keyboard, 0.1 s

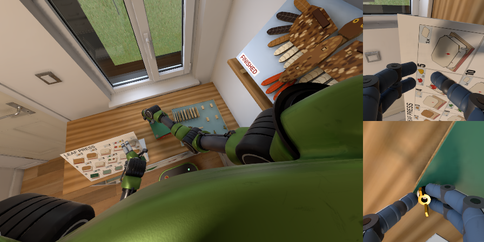R -255 899 429, -7 100 3, 88 8 -47, 11, tips 0 -16 145, 12 11 146, -12 14 147. L -326 721 176, -60 37 71, 13 92 -37, 18, tips 0 18 146, 12 -17 146, -12 -17 147. Base. Head -20 64. Camera 1771, 0 90 43, 100 0 0

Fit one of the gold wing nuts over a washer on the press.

R> z17 index 0 1 0 L> x1
